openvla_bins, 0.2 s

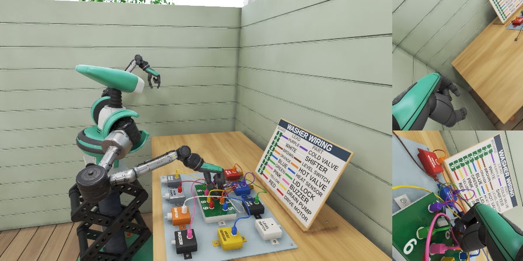R 95 248 932, 30 95 -4, 91 -28 32, 2, tips 8 32 125, 18 54 126, 6 45 63, -10 43 56, -22 42 51. L -298 -317 1629, 0 95 31, -100 0 2, 16, tips 15 -25 124, 16 -68 125, 7 -43 74, -10 -40 65, -21 -39 60. Base. Camera 594, 0 -95 -32

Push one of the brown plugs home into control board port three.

128 128 128 128 128 128 0 128 128 128 128 128 128 128 128 128 128 128 128 128 128 128 128 128 128 128 128 128 41 128 128 128 128 128 128 128 128 128 128 128 128 128 128 128 128 128 128
